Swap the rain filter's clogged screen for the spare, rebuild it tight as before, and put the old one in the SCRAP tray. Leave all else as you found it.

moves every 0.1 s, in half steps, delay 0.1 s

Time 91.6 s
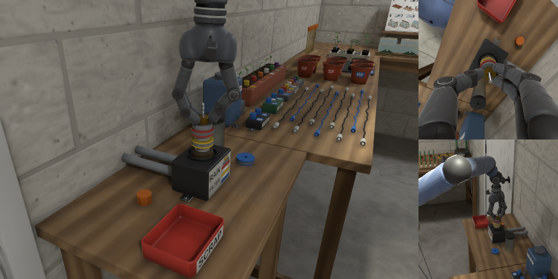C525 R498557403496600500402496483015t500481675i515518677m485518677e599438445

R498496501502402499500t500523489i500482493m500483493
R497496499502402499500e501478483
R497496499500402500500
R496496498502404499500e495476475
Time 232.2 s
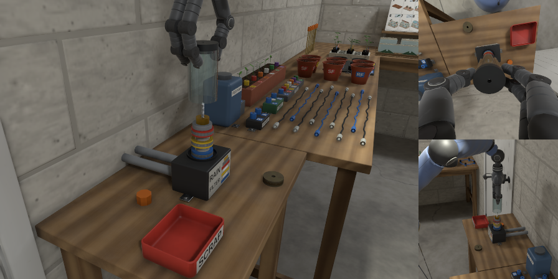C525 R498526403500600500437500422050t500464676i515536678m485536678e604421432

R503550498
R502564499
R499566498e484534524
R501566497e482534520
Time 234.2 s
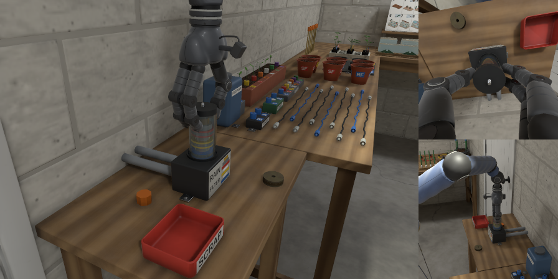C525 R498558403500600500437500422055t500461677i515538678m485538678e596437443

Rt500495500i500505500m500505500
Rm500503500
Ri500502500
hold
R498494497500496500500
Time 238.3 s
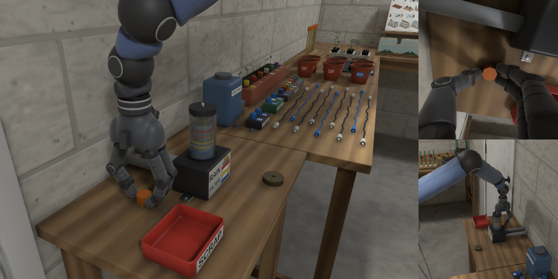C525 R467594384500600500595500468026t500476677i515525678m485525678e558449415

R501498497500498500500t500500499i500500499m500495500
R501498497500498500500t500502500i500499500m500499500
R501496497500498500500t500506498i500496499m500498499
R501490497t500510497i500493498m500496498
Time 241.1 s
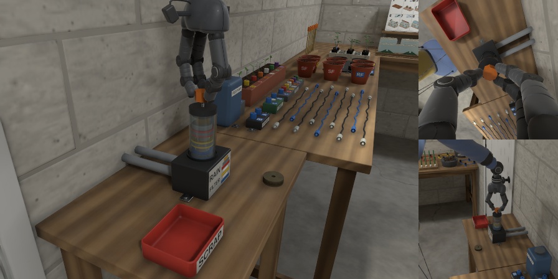C525 R498544402500600500445500584022t500479677i515523678m485522678e602401397

R502506499e494514525
R501508497e492512519
R500510496e492510514
R501510497e492510514
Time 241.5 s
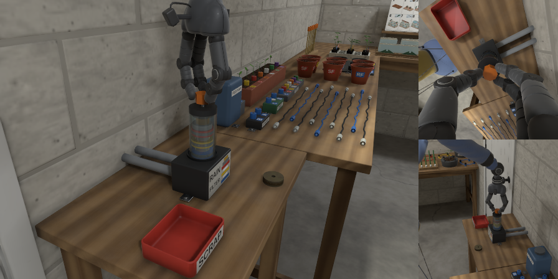C525 R498546402500600500445501584022t500479677i515523678m485522678e601403401

R501506497e494510513
R501498497e496504500
hold
hold
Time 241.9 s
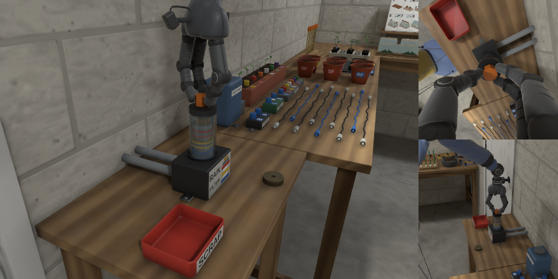C525 R498546402500600500445500584022t500479677i515523678m485522678e601403401

R501498497
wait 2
R501498497500504500500
R501498497500528500500
R500498496500552500500
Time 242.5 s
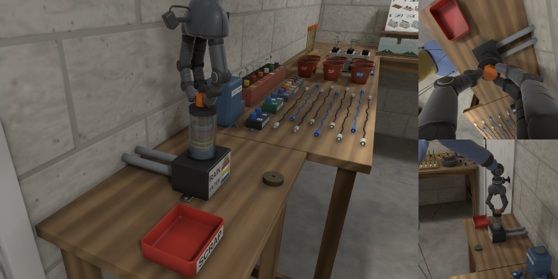C525 R498546402500600500453500588022t500479677i515523678m485522678e601404402

R500500496500564500500
R500500496500566500500
R500500496500566500500
R500500496500566500500
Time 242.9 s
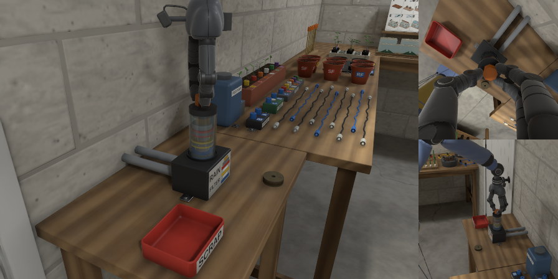C525 R498546402500600500499500600021t500479677i515523678m485522678e601407409

R498498497500566500500
R499498498500566500500
R501500497500566500500
R501500497500566500500
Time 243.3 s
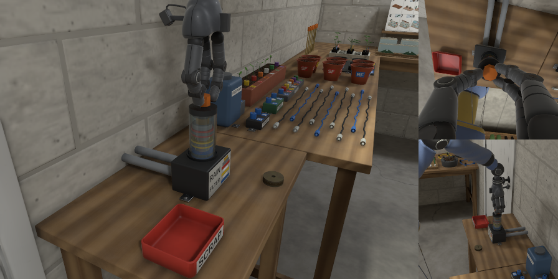C525 R497546402500600500553500585022t500478677i515523678m485522678e601411416

R499498498500566500500
R501498497500566500500
R501500497500566500500
R499500498500566500500
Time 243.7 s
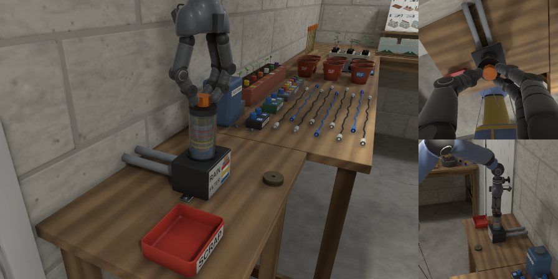C525 R497546402500600500584500555021t500478677i515523678m485521677e601416423

R501498497500566500500
R501498497500566500500
R501498497500566500500
R501500497500566500500
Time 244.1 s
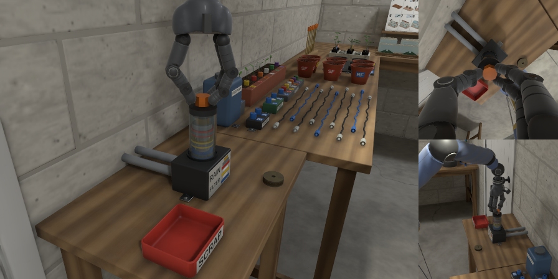C525 R497546402500600500600500508022t500478677i515522678m485521677e600421428

R501500497500566500500
R501500497500566500500
R501500497499566498500
R501498497499564498500
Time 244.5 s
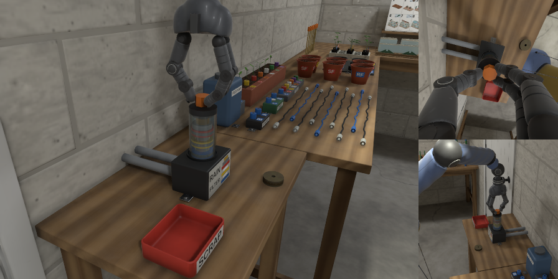C525 R497546403500600500591500459022t500478677i515522678m485521677e599426434

R501498497500564500500
R501500497500566500500
R502500499500566500500
R501498497500566500500
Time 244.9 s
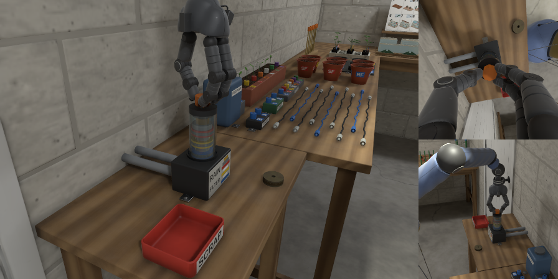C525 R497546403500600500561500421021t500478677i515522678m485521677e599431438

R501498497500566500500
R502500496500566500500
R502500496500566500500
R502498496500566500500
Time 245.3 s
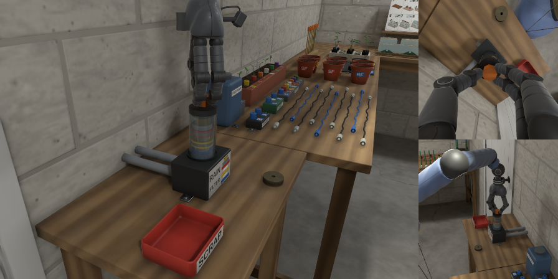C525 R497546403500600500516500401021t500478677i515522678m485521677e598436442

R502498496500564500500
R502500496500564500500
R502500496500566500500
R502500496500566500500
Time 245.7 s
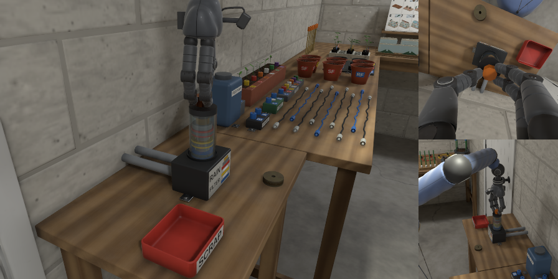C525 R498546403500600501467500406021t500478677i515522678m485521677e597440446

R502498496498566501500
R502498496498566501500
R502500496500566500500
R501500495499564498500
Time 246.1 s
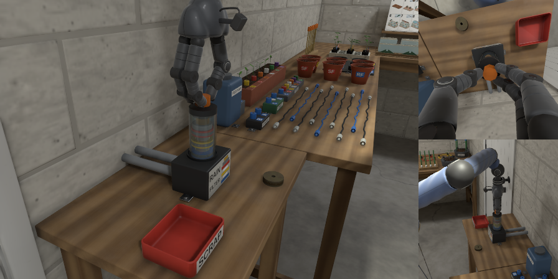C525 R498547403500600500426500433021t500478677i515523678m485521678e596445449

R501498495500566500500
R501498495500566500500
R501498495500566500500
R501500495500566500500
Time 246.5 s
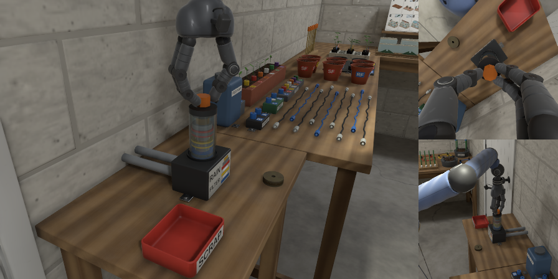C525 R498546403500600500403500476021t500478677i515523678m485522678e595449451

R501500495500566500500
R500498496500566500500
R500498496500566500500
R500500496500564500500
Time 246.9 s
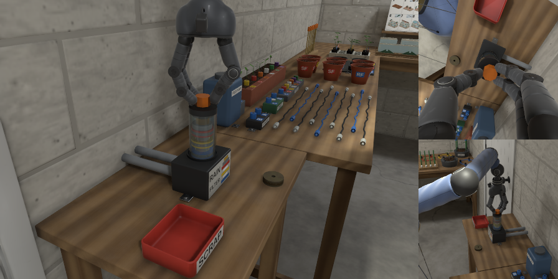C525 R498546403500600500403500526021t500479677i515523678m485522678e594453453

R500500496500542500500
R501498497500516500500
hold
hold
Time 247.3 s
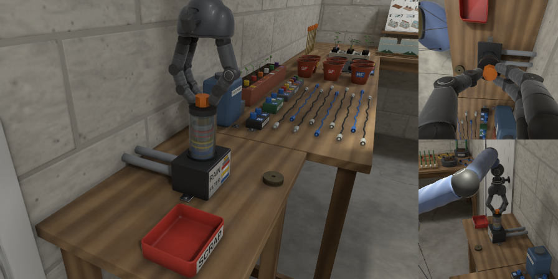C525 R498547402500600500410500544021t500479677i515523678m485522678e593453453

R501500497500488500500t500506498i500495499m500496499e510472489
R501500497500474500500t500501500i500499500m500499500e514454480
R499498498500444500500t500499500i500501500m500501500e510464482
R499500498500416500500t500497500i500502500m500503500
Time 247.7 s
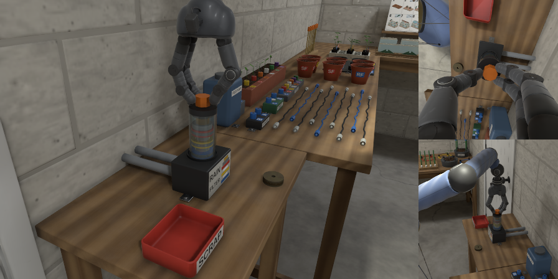C525 R498547403501600500401501515024t500477677i515524678m485522678e596446449

R500500500500404500500t500496500i500503500m500504500e506482490
R499498498500402500500t500492500i500506500m500507500
R499496498501404502500e504480488
R499498498503404501500i500502500m500503500
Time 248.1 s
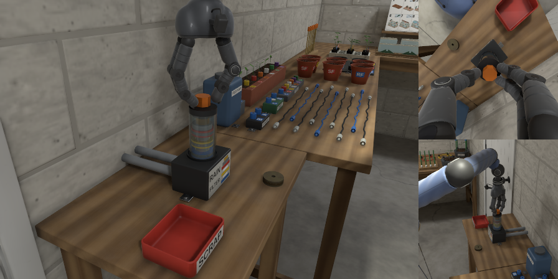C525 R498547403500600500412500453036t500470677i515529678m485528678e597442447

R497498499502404499500t500499500e502478485
R497498499500404500500
R497498499500404500500e505478485
R499496498502402499500
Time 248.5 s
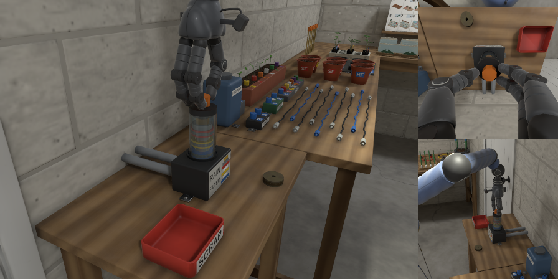C525 R498547403500600500465500406038t500469677i515529678m485529678e598436443

R499496494502402499500
R497498495500404500500e503478482
R498498497500410500500
R498498497501412502500e502490492
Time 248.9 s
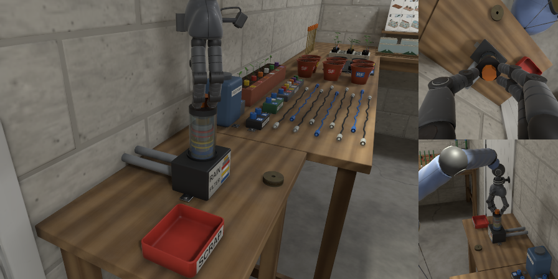C525 R497547403501600500535500406038t500469677i515529678m485529678e598431438

R500498496501412502500
R500498496500406500500
R499498494502402499500
R499498494502400499500
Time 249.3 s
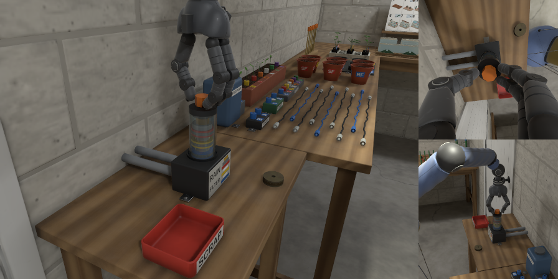C525 R497547403500600500587500451038t500469677i515529678m485529678e599427435

R499496494500398500500e502474473
R500496496500398500500
R501496495501400502500
R501498495501400502500e503474470
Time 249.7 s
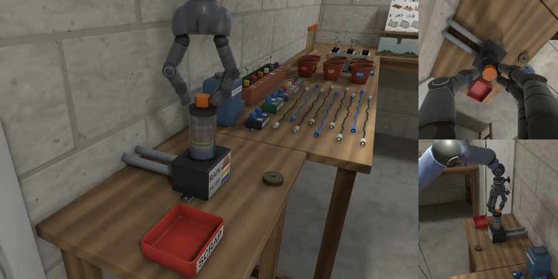C525 R497547402500600500594500534038t500469677i515529678m485529678e599421429

R502498496500400500500
R504498495502398499500
R502498496502398499500e502474464
R502498496500400500500
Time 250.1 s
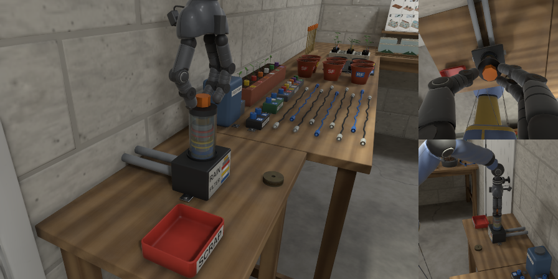C525 R497547402501600500552499585038t500469677i515529678m485529678e600414420

R502498496500400500500
R503498498500398500500e500474461
R503496498500398500500
R503496498500398500500
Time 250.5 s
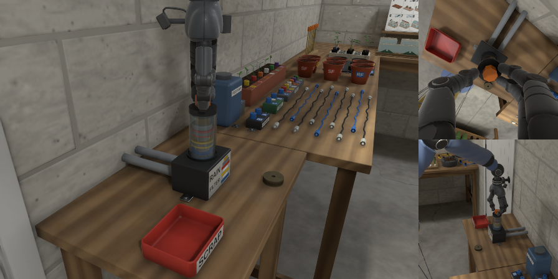C525 R498547402500600500479500598038t500469677i515529678m485529678e601408412

R502498499500412500500
R502498499501452502500
R501498497501486502500
hold
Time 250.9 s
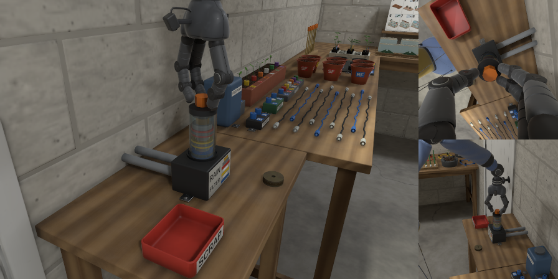C525 R498547402500600500441500581038t500469677i515529678m485529678e601406407

hold
R500498496500502500500t500508500i500493500m500494501
R501498497500506500500t500513500i500488500m500489501
R501498497500512500500t500513500i500488500m500488500
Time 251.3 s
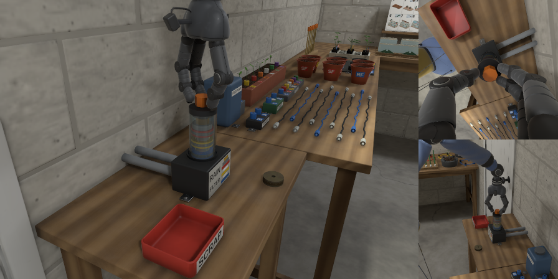C525 R498547402500600500444500583024t500477677i515523679m485523679e601406408

R501498497500524500500t500501499i500499499m500499499
R500500496500554500500t500503498i500498498m500498498e493534551
R497500495500584500500t500507496i500495497m500495497
R499498498500598500500t500508496i500492497m500492497
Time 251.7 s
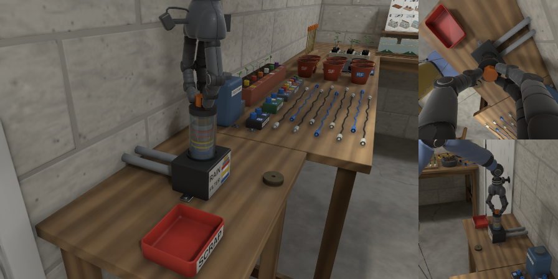C525 R498547402500600500478500598023t500478677i515523678m485524678e601411416

R498496497500602500500i500494498
R498496497500602500500t500509497i500493498m500493498
R498496497500602500500
R498496497498602501500e491532536
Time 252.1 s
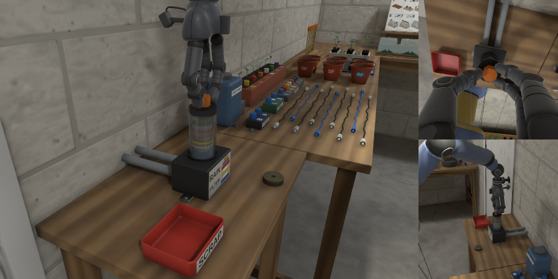C525 R497547402500600500552500585022t500478676i515522678m485522678e600418425

R499496498498602501500
R501496497500600500500
R501498497500600500500
R499496498500600500500e490530527
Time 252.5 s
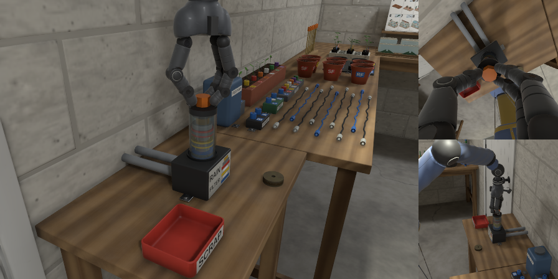C525 R497547402500600500597500526022t500477676i515522678m485522678e599424432

R499496498500600500500
R501496497500602500500e490530527
R501498497498600501500
R501498497498594501500e497518514
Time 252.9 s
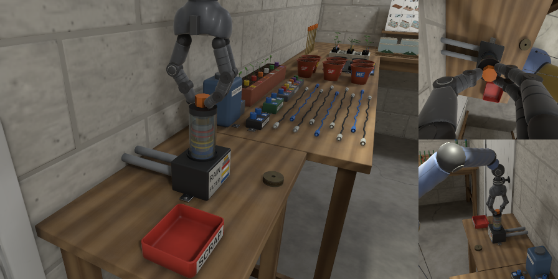C525 R497547403500600500588500453022t500477677i515522678m485522678e598430438

R502496499500588500500
R501496497500588500500e494518513
R501498497500592500500
R503496498500596500500
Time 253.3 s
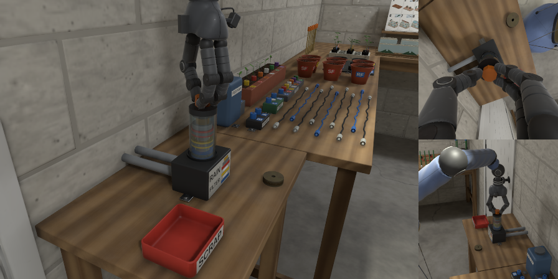C525 R497547403500600500539500408022t500477677i515522678m485522678e598434441

R502496496498598501500e494530522
R502498496498598501500
R502496496500596500500e492528519
R502496496499596498500e492524514
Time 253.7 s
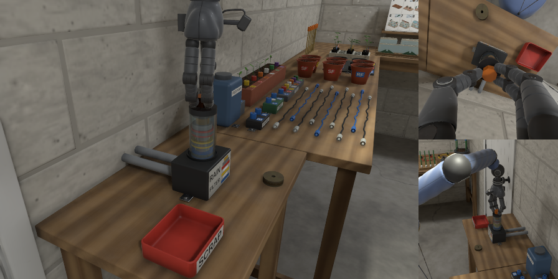C525 R498547403500600500467500406022t500478676i515522678m485522678e597439445

R502498496500598500500
R502496496500598500500e494526517
R501496495498596501500
R501498495500592500500e494524513
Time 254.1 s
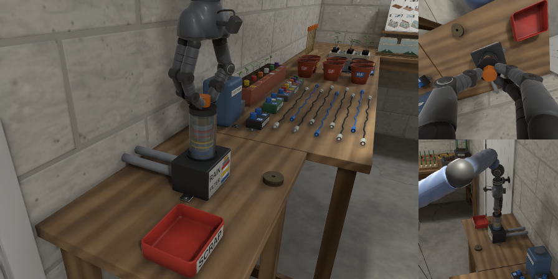C525 R498547403500600500412500452022t500478676i515522678m485522678e596445449

R501496495500588500500e496512505
R501496495500588500500e498504501
R501498495500592500500
R501496495500592500500e493518509
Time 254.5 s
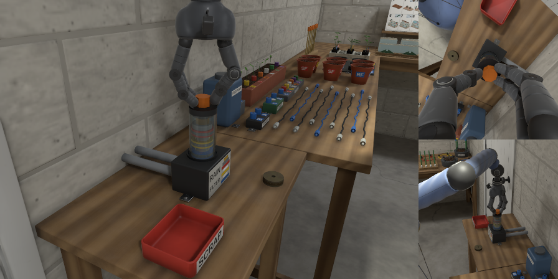C525 R498547402500600500401500517022t500478676i515522678m485522678e595447450

R500496496500564500500
R501496497500526500500
R501496497t500508497i500494498m500495498
Rt500507498i500495499m500496499
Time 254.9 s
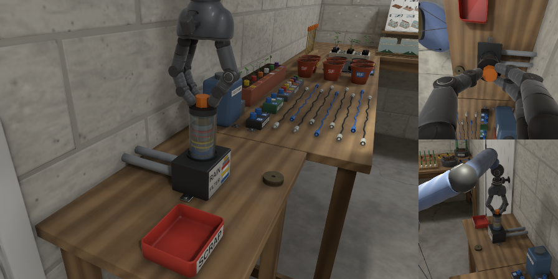C525 R498547402500600500410500544022t500478676i515522678m485523678e595448450

Rt500506498
R501496497500490500500t500503499i500498499m500498499e505484492
R501498497500478500500t500499500i500500499m500500499e509464480
R501498497500452500500t500498500i500502500m500502500
R500496500500422500500t500497500i500503500m500503500e507476484
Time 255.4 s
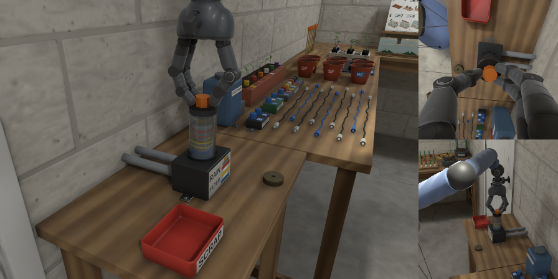C525 R498547402500600500406500533024t500477677i515524678m485523678e596443447

R500498500500406500500t500496500i500504500m500504500
R500496500503402501500t500494500i500505500m500506500e505476485
R500498500503404501500i500503500m500504500
R499498498500404500500i500502500m500502500e504478484
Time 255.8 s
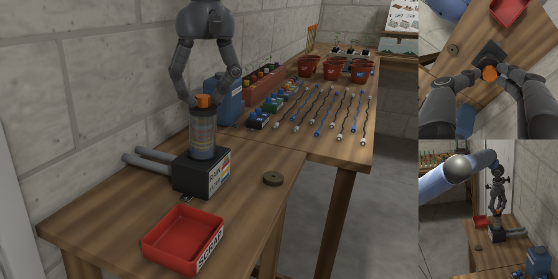C525 R498547403500600500406500465034t500472677i515528678m485529678e598437444

R497498499500404500500
R497496499500404500500t500499500
R498496497502402499500e501476478
R498498497502404499500
